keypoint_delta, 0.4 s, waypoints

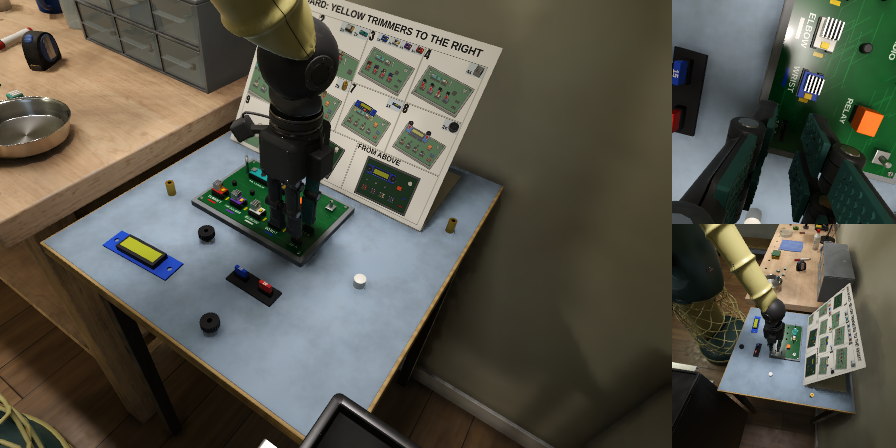R -25 424 451, -1 100 1, 55 0 83, 21. Base. Camera 494, 6 70 72, 100 -9 0

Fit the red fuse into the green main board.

R483506408500500497500500497 B500500500
